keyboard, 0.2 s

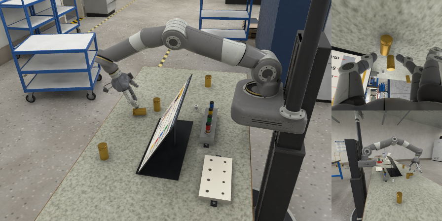R -178 766 1310, 43 90 8, -16 -1 99, 52, tips 0 -39 176, 30 116 165, 0 36 178, -30 124 157. Base. Camera 854, -1 54 84, 100 2 0

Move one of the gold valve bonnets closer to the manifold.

> a1 f7 s1 e3 l2 x1
